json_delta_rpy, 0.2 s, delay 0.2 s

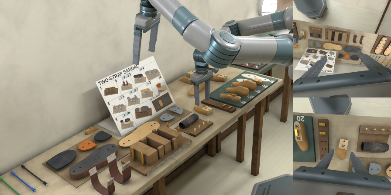R 552 23 56, -1 0 -100, 39 92 0, 69. L 623 501 489, 20 0 -98, 0 100 0, 128. Base. Camera -22 1701 1001, 42 -78 -46, -89 -44 -8

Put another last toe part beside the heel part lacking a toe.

{"right": {"position": {"x": -0.1, "y": -0.3, "z": 0.5}}}
